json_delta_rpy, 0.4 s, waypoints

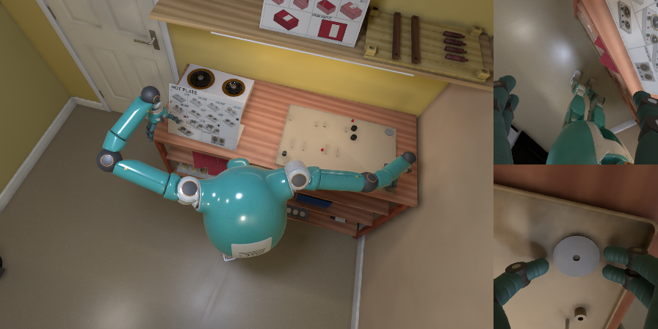R 56 -818 885, -1 2 -100, -98 18 1, 56, tips 0 -37 135, 12 36 136, -12 36 136. L 360 319 1192, 0 0 -100, 47 -88 0, 126, tips 0 75 145, 12 -74 147, -12 -74 147. Base. Camera -455 110 2313, 45 -11 -89, -18 -98 3

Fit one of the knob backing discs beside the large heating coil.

{"right": {"position": {"x": 0.8, "y": -0.3, "z": -8.5}, "rotation": {"roll": -0.2, "pitch": 0.0, "yaw": 0.0}, "grip": 0.45, "thumb": {"thumb_x": 0.0, "thumb_y": -0.2, "thumb_z": -0.7}, "index": {"index_x": 0.0, "index_y": -0.3, "index_z": 0.0}, "middle": {"middle_x": 0.0, "middle_y": -0.2, "middle_z": 0.0}}, "left": {"position": {"x": -0.2, "y": 0.2, "z": 0.3}}, "base": {"forward": 0.1, "left": 0.2, "turn_left": 0.0}}
